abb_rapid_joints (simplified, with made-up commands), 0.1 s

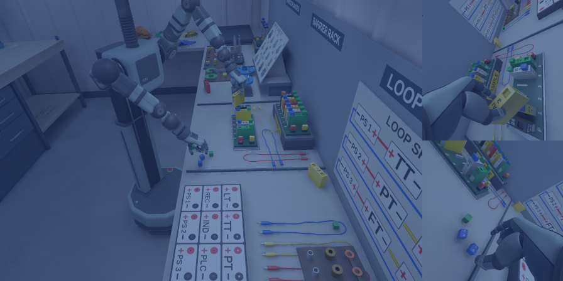R joints 122 31 22 105 5 7 -54, 537 -184 79, 0 0 -100, 86 51 0, 33, tips 13 8 104, 13 71 105, 5 36 62, -8 33 56. L joints 147 5 -5 117 -8 6 -14, 525 223 186, 0 0 -100, -99 13 0, 10, tips 13 -22 104, 13 -51 105, 6 -37 53, -8 -36 47. Torso joints 787. Base. Camera 1097 -883 796, -46 66 -59, 84 53 -7
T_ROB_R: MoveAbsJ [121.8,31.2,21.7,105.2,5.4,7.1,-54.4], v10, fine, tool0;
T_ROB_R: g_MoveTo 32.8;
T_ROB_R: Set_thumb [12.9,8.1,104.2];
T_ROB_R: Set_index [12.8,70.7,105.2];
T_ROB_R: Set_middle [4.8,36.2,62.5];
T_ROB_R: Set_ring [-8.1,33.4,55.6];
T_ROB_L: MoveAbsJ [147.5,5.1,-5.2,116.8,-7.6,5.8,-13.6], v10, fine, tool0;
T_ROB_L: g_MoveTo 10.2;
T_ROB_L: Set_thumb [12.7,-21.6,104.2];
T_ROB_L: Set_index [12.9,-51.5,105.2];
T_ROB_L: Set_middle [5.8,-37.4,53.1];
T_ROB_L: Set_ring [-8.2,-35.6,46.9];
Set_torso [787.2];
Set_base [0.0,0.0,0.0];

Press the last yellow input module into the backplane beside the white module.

T_ROB_R: g_MoveTo 32.4;
T_ROB_R: Set_thumb [12.9,8.4,104.2];
T_ROB_R: Set_index [12.7,70.5,105.2];
T_ROB_R: Set_middle [4.8,36.7,62.1];
T_ROB_R: Set_ring [-8.1,33.4,55.3];
T_ROB_L: MoveAbsJ [145.3,6.9,-5.3,112.2,-12.7,1.6,-22.6], v200, fine, tool0;
T_ROB_L: g_MoveTo 0.0;
T_ROB_L: Set_thumb [13.9,-36.5,100.2];
T_ROB_L: Set_index [15.0,-38.6,100.5];
T_ROB_L: Set_middle [5.8,-37.4,53.0];
T_ROB_L: Set_ring [-8.2,-35.7,46.8];
